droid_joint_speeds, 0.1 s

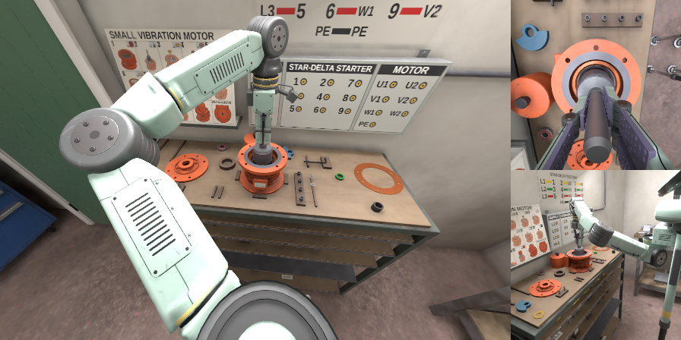R joints -59 114 71 93 64 107 46, 699 58 204, 0 0 -100, -100 -4 0, 19. Torso joints 618. Base. Head 9 43. Camera 239 13 492, 72 11 -69, 15 -99 0

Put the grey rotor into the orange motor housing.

[-0.07, -0.17, 0.12, 0.25, 0.13, -0.18, -0.07, 1.00, 0.000, 0.000, 0.000, 0.00, 0.00, 0.00]
